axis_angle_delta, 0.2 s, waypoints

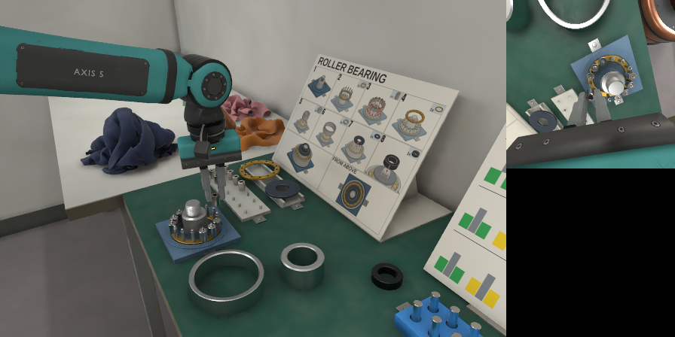R 680 -178 85, 0 0 -100, -78 63 0, 15. Camera 194 -679 486, 69 57 -45, 61 -79 -6

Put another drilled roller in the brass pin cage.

position: -0.4 -0.2 -0.6; rotation: -0.76 0.63 -0.15 0.2; gripper: 0.9
